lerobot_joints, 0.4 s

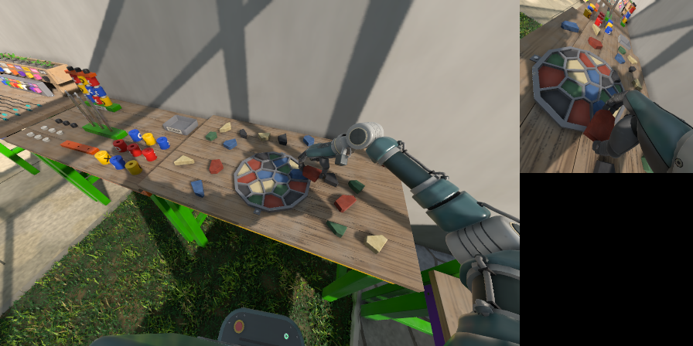R joints 65 44 -62 88 87 -65 -26, 596 -115 74, 0 -1 -100, 47 88 -1, 59, tips 15 8 124, 24 82 125, 6 83 125, -10 43 56, -22 42 51. Torso joints 612. Base. Camera 132 8 552, 66 10 -74, 15 -99 0
{"j1.pos": 64.6, "j2.pos": 44.1, "j3.pos": -62.0, "j4.pos": 87.9, "j5.pos": 86.6, "j6.pos": -65.3, "j7.pos": -26.2, "grip.pos": 61, "thumb_x.pos": 14.6, "thumb_y.pos": 8.5, "thumb_z.pos": 124.3, "index_x.pos": 24.2, "index_y.pos": 81.7, "index_z.pos": 125.3, "middle_x.pos": 6.1, "middle_y.pos": 82.8, "middle_z.pos": 125.3, "ring_x.pos": -9.9, "ring_y.pos": 43.1, "ring_z.pos": 56.0, "little_x.pos": -21.9, "little_y.pos": 41.9, "little_z.pos": 50.9, "t1.pos": 611.6, "forward.pos": 0.0, "left.pos": 0.0, "turn_left.pos": 0.0}

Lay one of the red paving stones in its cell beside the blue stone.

{"j1.pos": 63.7, "j2.pos": 38.6, "j3.pos": -61.9, "j4.pos": 84.8, "j5.pos": 94.4, "j6.pos": -72.0, "j7.pos": -46.6, "grip.pos": 45, "thumb_x.pos": 15.4, "thumb_y.pos": 28.0, "thumb_z.pos": 122.3, "index_x.pos": 23.1, "index_y.pos": 72.7, "index_z.pos": 124.5, "middle_x.pos": 6.1, "middle_y.pos": 73.1, "middle_z.pos": 123.6, "ring_x.pos": -10.3, "ring_y.pos": 42.7, "ring_z.pos": 55.7, "little_x.pos": -21.5, "little_y.pos": 41.8, "little_z.pos": 51.1, "t1.pos": 611.7, "forward.pos": -0.1, "left.pos": -0.1, "turn_left.pos": 0.0}
